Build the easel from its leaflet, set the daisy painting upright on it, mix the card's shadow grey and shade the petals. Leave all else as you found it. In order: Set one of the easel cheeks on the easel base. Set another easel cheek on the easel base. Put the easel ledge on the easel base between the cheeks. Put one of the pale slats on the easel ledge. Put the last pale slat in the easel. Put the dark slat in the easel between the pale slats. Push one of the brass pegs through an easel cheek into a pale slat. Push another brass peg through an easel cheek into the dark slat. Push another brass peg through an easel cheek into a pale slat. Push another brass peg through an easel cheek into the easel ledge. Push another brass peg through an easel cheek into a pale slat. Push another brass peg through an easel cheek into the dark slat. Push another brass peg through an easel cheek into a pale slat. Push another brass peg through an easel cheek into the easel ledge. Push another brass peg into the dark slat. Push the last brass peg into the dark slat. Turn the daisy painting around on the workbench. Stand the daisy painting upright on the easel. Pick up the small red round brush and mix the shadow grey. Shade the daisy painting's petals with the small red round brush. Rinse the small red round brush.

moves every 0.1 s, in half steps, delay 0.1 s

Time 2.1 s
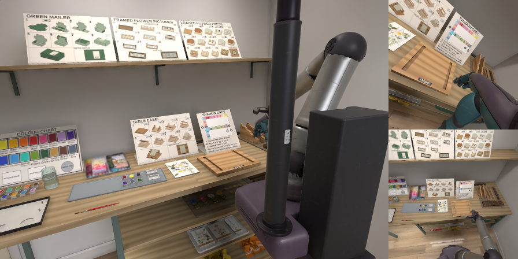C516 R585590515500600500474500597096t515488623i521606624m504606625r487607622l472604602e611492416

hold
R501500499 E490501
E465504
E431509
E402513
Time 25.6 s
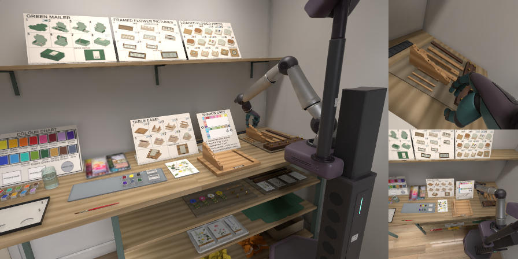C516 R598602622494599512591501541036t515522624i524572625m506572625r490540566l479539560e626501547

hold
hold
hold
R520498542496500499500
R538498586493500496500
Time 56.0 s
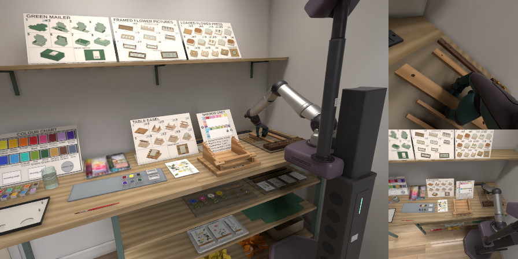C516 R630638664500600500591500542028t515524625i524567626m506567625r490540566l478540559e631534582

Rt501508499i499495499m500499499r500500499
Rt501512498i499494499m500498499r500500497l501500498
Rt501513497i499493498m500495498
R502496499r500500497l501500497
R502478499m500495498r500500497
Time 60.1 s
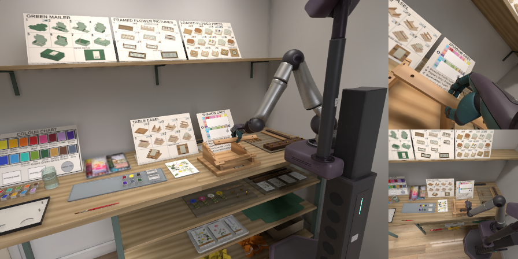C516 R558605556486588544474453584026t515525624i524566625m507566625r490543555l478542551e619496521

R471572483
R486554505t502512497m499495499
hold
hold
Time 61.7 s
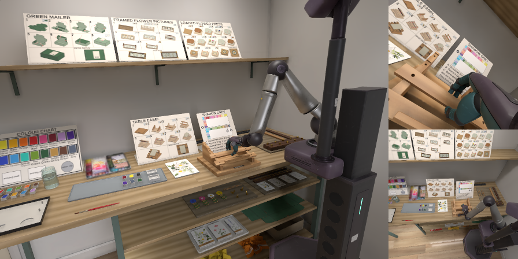C516 R551621552483590539462457582025t515526624i524566626m506566625r490543555l478542551e605506523

R501500504
hold
hold
R502498499
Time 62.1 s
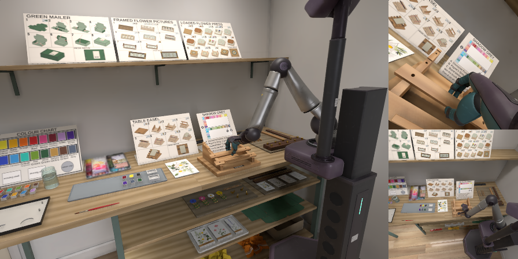C516 R551621552486594532461465585025t515525624i524566625m506566625r490543555l478542551e608503525

R502496499
hold
R500496498
R500500498
R500504500
hold
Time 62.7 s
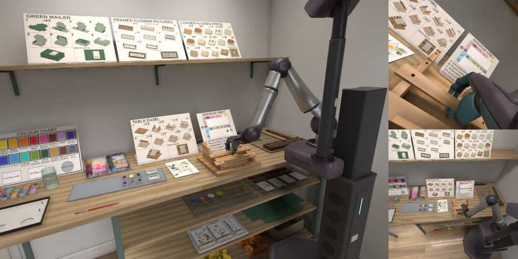C516 R551621552486594532461465585026t515525624i524566625m506566625r490543555l478542551e608503525

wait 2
Rt500506499i500496499m500498499
Rt500501500i500500501m500499500
Rt500498500i500502500m500502500
Rt500496500i500504500m500504500
hold
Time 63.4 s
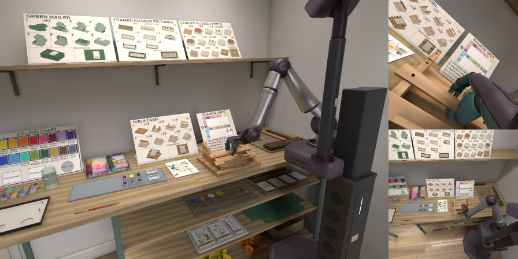C516 R550622552486594532461465585029t514524624i524567626m506567625r490543555l478542551e608504525

hold
Rt501500500i500503500m500502500r500498504l500499501
Rl501498505
Rr500498507l500499504
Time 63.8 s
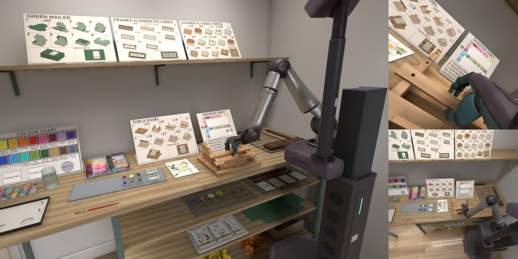C516 R550622552486594532461465585035t515521624i524571626m506571625r490542557l478541552e608504525

Rr500500504l500499503
Rr500500502l500500502
Rr500500502
Rr500500502l501500502
hold
R507480496m500501500r500500502l500500502
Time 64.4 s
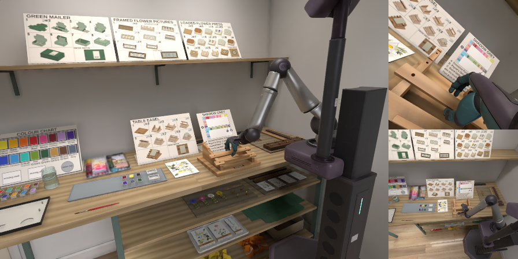C516 R550622552486594532461465585035t515522624i524572626m506571625r490541563l478540557e608504525

R517446490
R534424504498508500500
R557426537496520499500r500499501
R573440572492532498500
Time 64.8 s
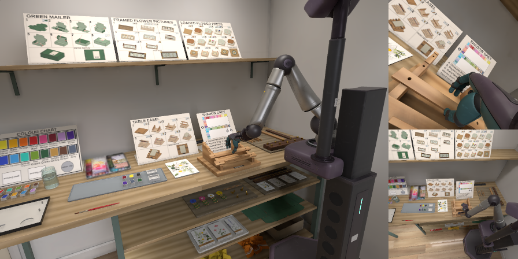C516 R553615551486594532461465585036t515522624i524572626m506572625r490541565l478540559e614499523

R582452593492536498500l501499501
R586460600492538498500
R588468600492538498500
R588476600492538500500
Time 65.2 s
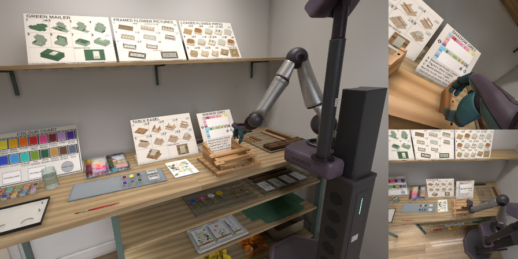C516 R566606565493595530479469593036t515522624i524572626m506572625r490540566l479539560e628492524

R588482600492538500500
R590488603492538500500
R590492603492538500500
R590496603492540500500
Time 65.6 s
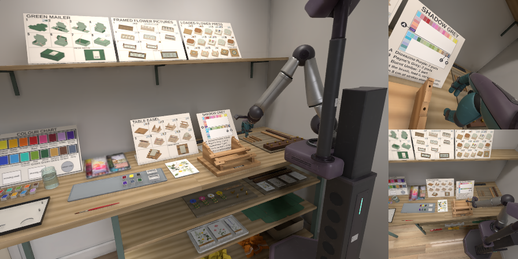C516 R581603583500597525500475597036t515522624i524572626m506572625r490540566l479539560e635490525

R590496603491540502500
R592498603491538502500
R592498603493538502500
R592498603493538502500
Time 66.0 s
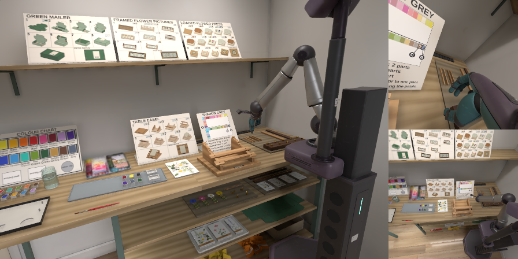C516 R596603600505598519523480595036t515522624i524572626m506572625r490540566l479539560e637490530

R592498603493538502500
R592498603493538504500e507518553
R592498603495538505500e508520560
R592498603495540505500e509524562
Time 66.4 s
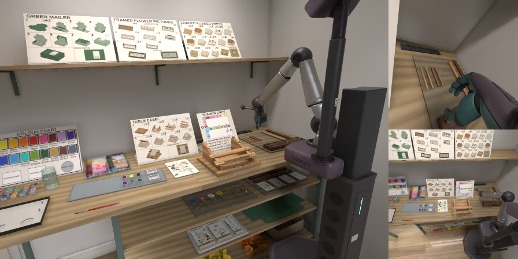C516 R612603618507599513544485588036t515522624i524572626m506572625r490540566l479539560e638493537

R592498603495538505500e508528566
R592502601495538505500e509534570
R592506601495538505500
R590514601495538505500
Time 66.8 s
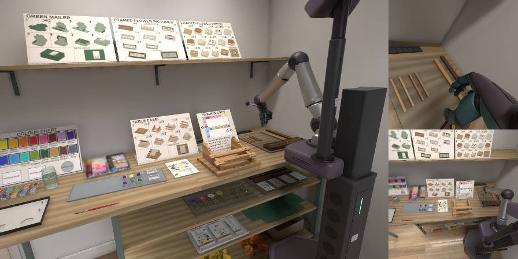C516 R625603634506599508562489578036t515522624i524572626m506572625r490540566l479539560e639497548

R588524600495538505500
R589534598496536507500
R587542596496536507500
R584550591496534507500
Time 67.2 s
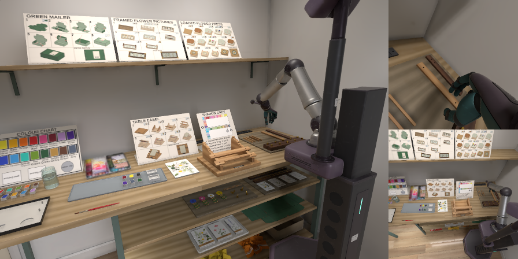C516 R642607654504600503580495560036t515522624i524572626m506572625r490540566l479539560e641506563

R579558588497534505500e527592589
R563570569499528506500
R541584543
R518576517
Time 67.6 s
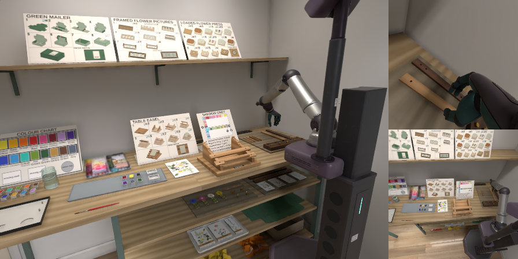C516 R656616669501600500590500543036t515522624i524572626m506572625r490540566l479539560e645521578

R505546503
hold
R500502498
hold
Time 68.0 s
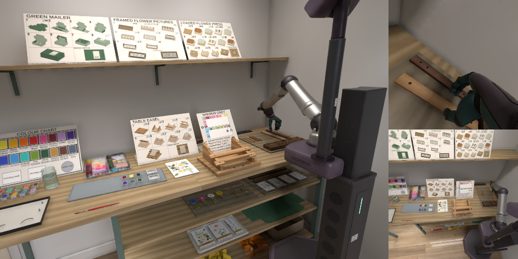C516 R658626671500600500592500540036t515522624i524572626m506572625r490540566l479539560e645528583

hold
hold
hold
R499498498
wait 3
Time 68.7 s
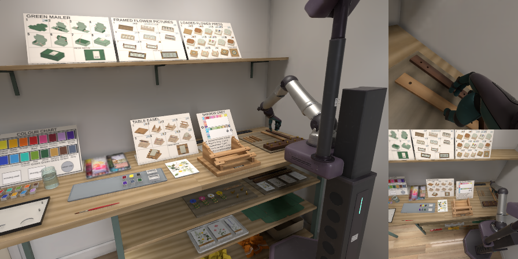C516 R658626671500600500592500540036t515522624i524572626m506572625r490540566l479539560e645528583

R503526497
R503552497500500498500
R503568495
R501558496
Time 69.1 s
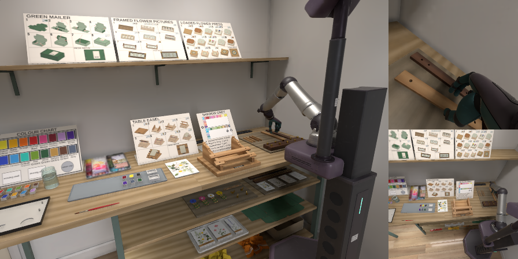C516 R658632671500600500592500540036t515522624i524572626m506572625r490540566l479539560e645530584

R500534498
hold
hold
R500500498t500504500i500494500m500495500
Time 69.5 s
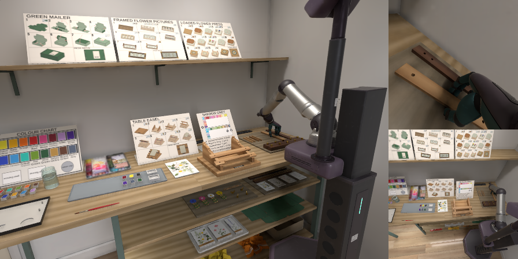C516 R658638671501600500592499540036t515522624i524572626m506572625r490540566l479539560e643534586

hold
Rt500504500i500494500
Rt500504500i500496499m500495500
Rt500499500i500499499
Rt500501500i499497500m500499500
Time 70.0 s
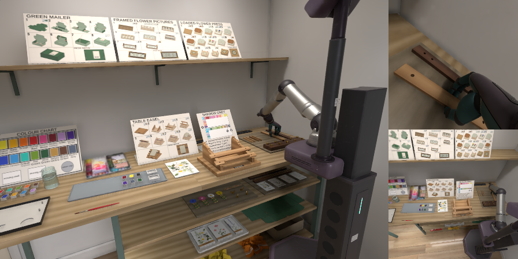C516 R658638671501600500592499540028t515525624i524567626m506568625r490540566l479539560e643534586

Rt500507499i499495500m500499499r500500499l500500499
Rt501512497i499494499m500498498r500500497l500500497
R500496498t501513497i499494498m500496498l501500497
R502478499t501513497i499492498m500494498r500500497
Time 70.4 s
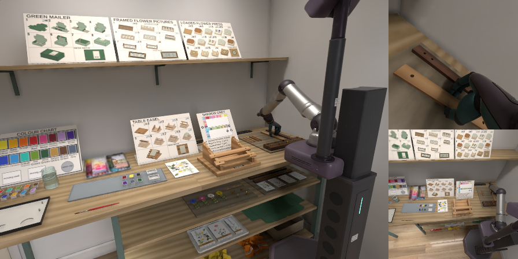C516 R658638671501600500592499540026t515525624i524566626m506567625r490540565l479539559e643534586

R502458499r500500497l501501497
R502442499e514470487
R500440498r500500497
R500458498m500495499r500500497l500500498
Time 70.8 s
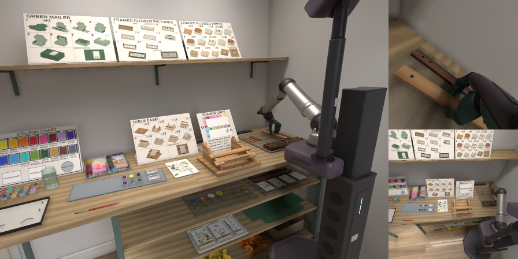C516 R658633671501600500592499540025t515525624i524566626m506566625r490540561l479540555e644531584

hold
Rr500501497l500500498
hold
hold
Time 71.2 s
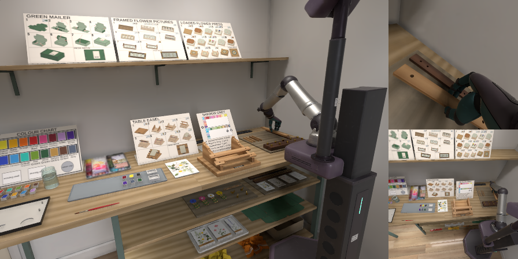C516 R658628671501600500592499540026t515525624i524566626m506566625r490540558l479540553e645528583

R480462481500492498500r499501499l500501499
R458426463503484497500
R441396448503478495500
R438392443504476493500r500502499l500501499
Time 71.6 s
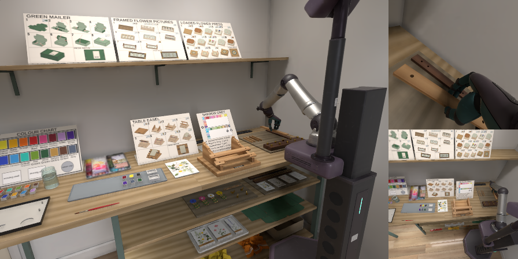C516 R655623669501600501590498544026t515525624i524566626m506566625r490541557l479541552e644523580

R437394445504476493500
R437394445504476493500e495428422
R436398443504476493500
R431404437504474493500
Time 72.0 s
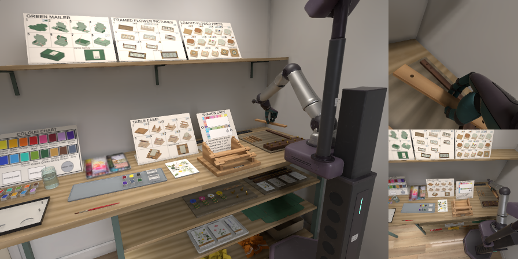C516 R644604660505600504583493556026t515525624i524566626m506566625r490543556l478542551e641509566

R420422431506470493500
R414438423508466494500
R407462417510462492500
R404480414510462492500
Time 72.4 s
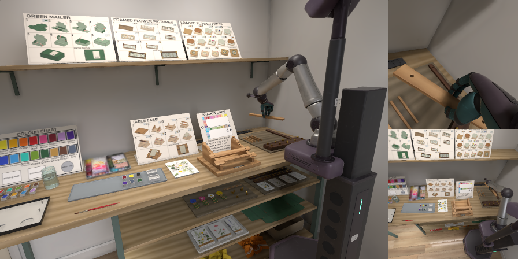C516 R631590649509599509571488569026t515525624i524566626m506566625r490543556l478542551e640499552

R401492411510460492500
R401498411510460492500
R399498411510460492500e498482452
R401500411510462494500
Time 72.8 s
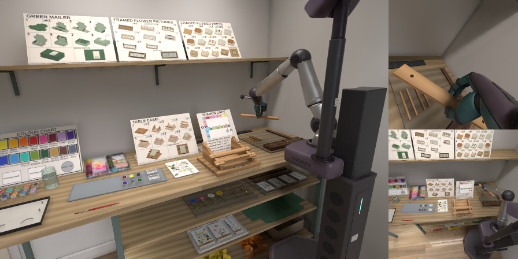C516 R614587634510598518552479583026t515525624i524566626m506566625r490543556l478542551e638493539

R401500411512462495500
R403500410513460497500
R403500410513460497500
R403500410513460499500
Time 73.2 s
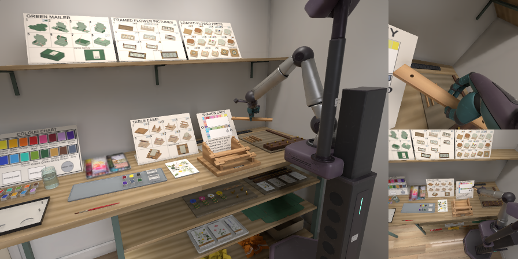C516 R596588619509596527531472591025t515525624i524566626m506566625r490543556l478542551e638491532

R402500412513460499500
R402500412513460499500
R404502412513460499500
R404508412513460499500
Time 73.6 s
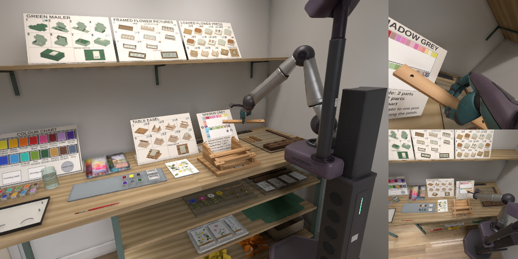C516 R578588604502593536508464593025t515525624i524566626m506566625r490543556l478542551e636490528

R404514412512462501500
R406522413512462503500
R406530415514462503500
R409536418514462503500
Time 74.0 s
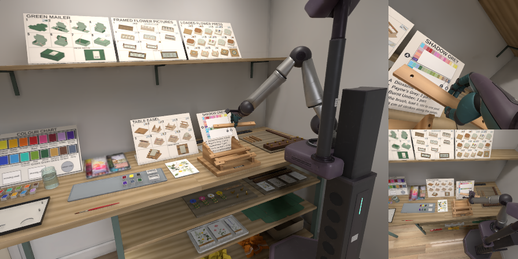C516 R561590590494590542487457589025t515525624i524566626m506566625r490543556l478542551e630492526

R412544422511462505500
R419550435509466504500
R441562463507476504500
R463568491
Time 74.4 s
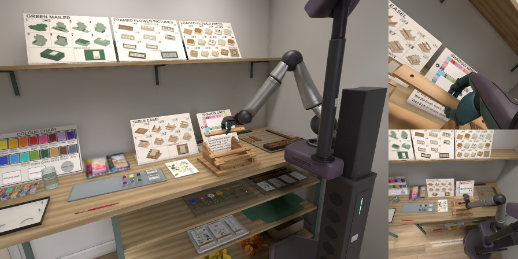C516 R545597577482587546469451581025t515525624i524565626m506566625r490543556l478542551e620496526

R486552507
hold
hold
R504498499
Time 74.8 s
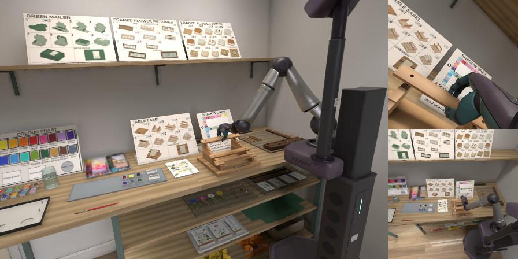C516 R539606576479586547465449578025t515525624i524565626m506566625r490543556l478542551e611502529

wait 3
R504498501
hold
hold
R503506503
R503516505502500500500
